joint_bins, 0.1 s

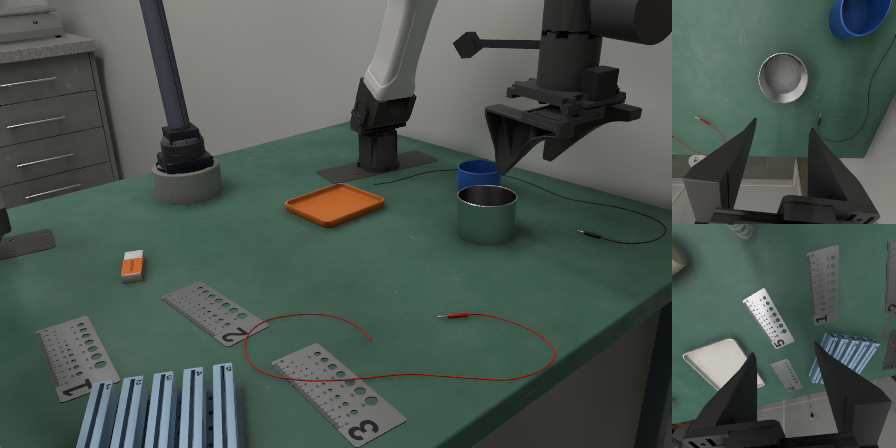R joints 1 22 78 77 89 -2, 399 -292 120, 6 1 -100, -7 100 1, 75. L joints 2 27 73 81 91 4, 403 288 111, -3 1 -100, -3 100 1, 68. Camera 906 -202 342, -82 40 -41, 46 89 -4

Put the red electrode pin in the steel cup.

128 128 128 128 128 128 255 130 128 130 123 129 140 210
